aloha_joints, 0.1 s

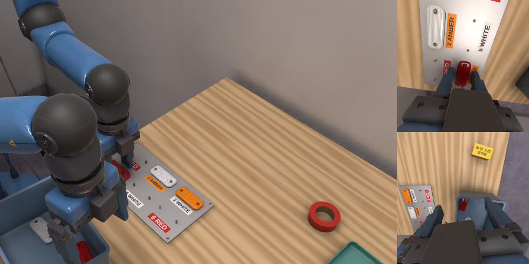R joints -9 33 81 0 -110 9, 624 -132 149, 7 1 -100, 0 -100 -1, 94. L joints -20 11 92 0 -103 10, 475 70 20, 0 0 -100, -18 -98 0, 42. Torso joints 694. Camera 945 -380 743, -38 62 -69, 83 56 5
[-0.354, 0.184, 1.613, 0.001, -1.795, 0.172, 0.44, -0.153, 0.581, 1.412, -0.001, -1.922, 0.154, 1.00, 0.694]

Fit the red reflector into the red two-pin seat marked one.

[-0.354, 0.184, 1.613, 0.001, -1.795, 0.172, 0.18, -0.153, 0.581, 1.412, -0.001, -1.922, 0.154, 1.00, 0.694]
